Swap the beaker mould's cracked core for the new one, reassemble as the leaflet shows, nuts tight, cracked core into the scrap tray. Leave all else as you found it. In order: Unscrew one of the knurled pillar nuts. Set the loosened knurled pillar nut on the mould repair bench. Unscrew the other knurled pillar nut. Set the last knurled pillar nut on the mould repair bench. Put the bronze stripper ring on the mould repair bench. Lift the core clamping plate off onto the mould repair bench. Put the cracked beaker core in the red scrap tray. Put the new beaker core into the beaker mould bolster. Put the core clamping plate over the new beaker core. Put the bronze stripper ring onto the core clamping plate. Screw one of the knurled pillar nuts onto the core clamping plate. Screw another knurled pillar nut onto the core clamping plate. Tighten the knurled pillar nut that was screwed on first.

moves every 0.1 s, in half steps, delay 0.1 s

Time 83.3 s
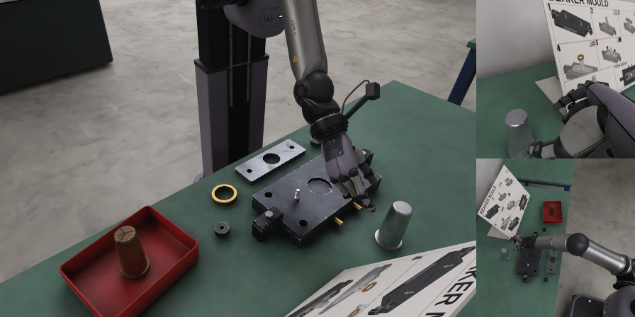C539 R558601353565572478468500405035t512506604i512572605m506537562r492534555e518522437

R552554485
R551552487
R545546488
R532530494
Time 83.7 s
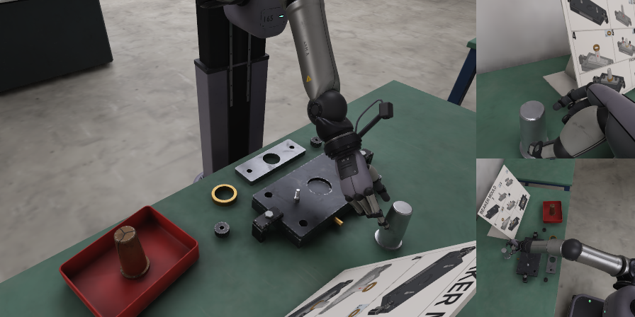C539 R566610350566572478469500405035t512506604i512572605m506537562r492534555e523533435

R517516499
hold
hold
hold
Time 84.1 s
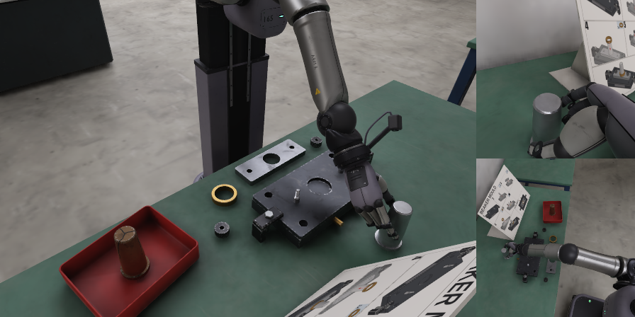C539 R569613350566572478469500405035t512506604i512572605m506537562r492534555e524536436

hold
Rt500508500i500491500
Rt500512500i500488500
Rt500512500i500488500
Rt500510500i500488500
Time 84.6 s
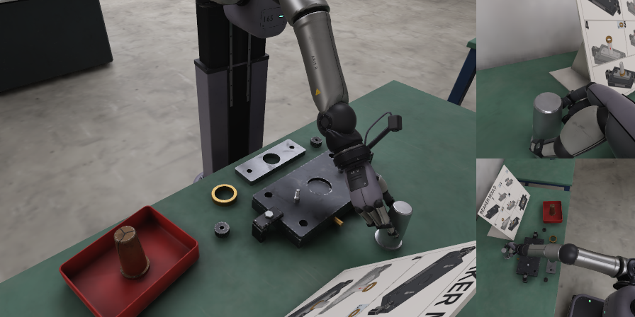C539 R569613350566572478469500405023t512514604i512564605m506537562r492534555e524537436

Rt500501500i500498500
Rt501511498i502486497m500500499r500500499
Rt503525492i505473490m500500497r500500497
Rt504534486i506465484
Ri505466485m500500497
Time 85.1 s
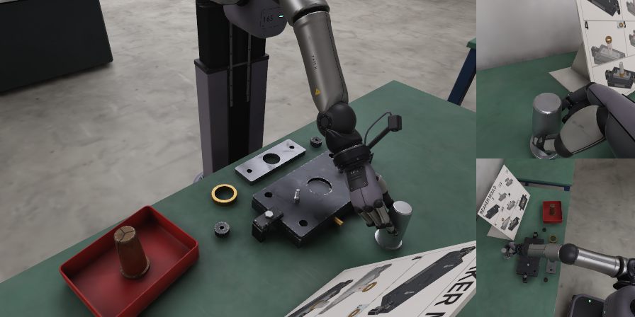C539 R568613349566572478469500405019t513517604i514561605m506537561r492534554e524537436

Rt503535486i504464484m500500497r500500498
Rr500500498
Rt504535486m500500497r500500498
hold
Rm500500498r500500498
R502494501m500500498
R501482503
